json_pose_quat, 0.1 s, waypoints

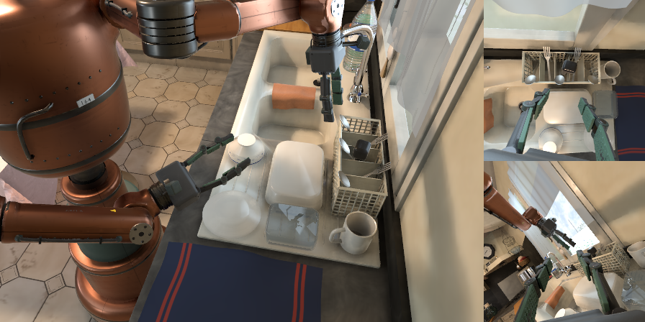R 492 297 261, 3 98 18, 92 4 -38, 60. L 501 605 271, 23 13 -96, 50 -87 0, 70. Camera 1014 -28 882, -57 38 -73, 56 83 0
{"right": {"position": [0.492, 0.297, 0.261], "rotation": [0.632, -0.539, -0.348, -0.435], "gripper": 0.060}, "left": {"position": [0.501, 0.605, 0.271], "rotation": [0.034, -0.958, -0.256, -0.128], "gripper": 0.070}}

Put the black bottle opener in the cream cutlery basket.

{"done": true}
